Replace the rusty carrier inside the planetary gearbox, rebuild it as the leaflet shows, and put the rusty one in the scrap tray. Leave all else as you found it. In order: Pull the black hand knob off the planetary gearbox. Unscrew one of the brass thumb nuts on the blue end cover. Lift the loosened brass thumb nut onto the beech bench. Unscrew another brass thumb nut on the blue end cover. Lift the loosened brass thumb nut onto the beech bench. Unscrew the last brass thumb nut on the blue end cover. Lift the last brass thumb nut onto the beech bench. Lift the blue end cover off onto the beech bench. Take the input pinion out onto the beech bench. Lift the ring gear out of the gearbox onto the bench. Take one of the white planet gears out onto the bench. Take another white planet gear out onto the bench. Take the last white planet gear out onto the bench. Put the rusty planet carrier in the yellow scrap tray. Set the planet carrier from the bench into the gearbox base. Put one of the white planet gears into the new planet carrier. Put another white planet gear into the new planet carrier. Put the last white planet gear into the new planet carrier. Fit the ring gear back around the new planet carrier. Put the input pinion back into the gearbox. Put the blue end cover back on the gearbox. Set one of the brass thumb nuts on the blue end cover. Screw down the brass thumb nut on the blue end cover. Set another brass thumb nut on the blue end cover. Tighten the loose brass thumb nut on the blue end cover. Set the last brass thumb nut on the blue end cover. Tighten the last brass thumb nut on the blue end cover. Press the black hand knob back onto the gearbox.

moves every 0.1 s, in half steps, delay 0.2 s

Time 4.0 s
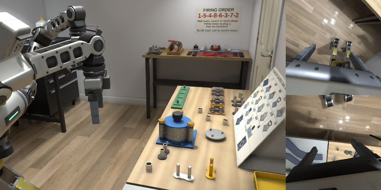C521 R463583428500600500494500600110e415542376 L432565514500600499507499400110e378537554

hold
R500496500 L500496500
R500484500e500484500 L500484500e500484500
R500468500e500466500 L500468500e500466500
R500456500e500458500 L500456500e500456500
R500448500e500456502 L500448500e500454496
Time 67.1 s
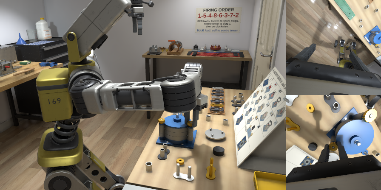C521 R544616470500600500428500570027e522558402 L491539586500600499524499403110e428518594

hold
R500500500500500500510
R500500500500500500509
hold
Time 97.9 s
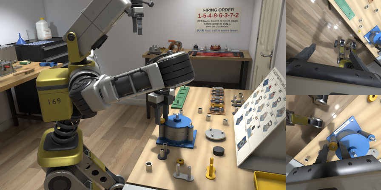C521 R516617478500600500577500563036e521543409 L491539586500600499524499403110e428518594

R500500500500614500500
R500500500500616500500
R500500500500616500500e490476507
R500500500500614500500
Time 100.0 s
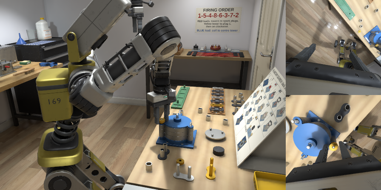C521 R516616479500600500416500445027e511523417 L491539586500600499524499403110e428518594

R500500500500492498500
R500500500500450498500
R500500500500408500500
R500500500500390500500
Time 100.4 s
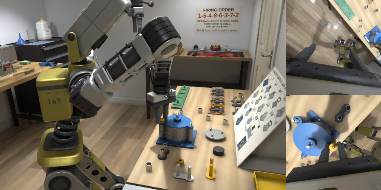C521 R516616479500600500421500439026e512523418 L491539586500600499524499403110e428518594

R500500500500386500500e515526485
R500500500500386500500
R500500500500386500500
R500500500500384500500e511524489
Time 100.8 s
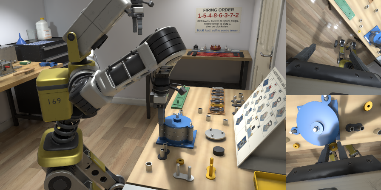C521 R516616478500600500492500400026e515529414 L491539586500600499524499403110e428518594

R500500500500384500500
R500500500500386500500
R500500500500386500500e508520493
R500500500500386500500
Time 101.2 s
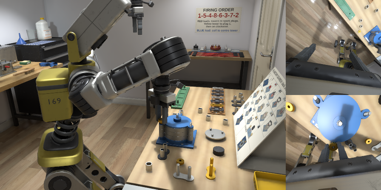C521 R516616478500600500571500430026e518535411 L491539586500600499524499403110e428518594

R500500500500386500500
R500500500500384500500e508518495
R500500500500384500500
R500500500500386500500
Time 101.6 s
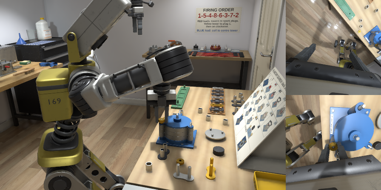C521 R516616478500600500600500509026e520540410 L491539586500600499524499403110e428518594

R500500500500386500500e504516496
R500500500500386500500
R500500500500386500500
R500500500500384500500e504512498
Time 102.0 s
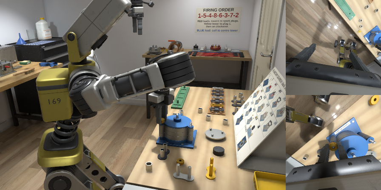C521 R516616478500600500557500582026e521544409 L491539586500600499524499403110e428518594

R500500500500384500500
R500500500500386500500
R500500500500386500500e504512500
R500500500500384500500
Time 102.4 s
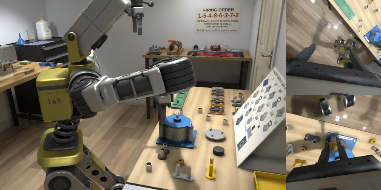C521 R516616479500600500473500596026e522547408 L491539586500600499524499403110e428518594

R500500500500392500500
R500500500500434500500
R500500500500478500500
hold
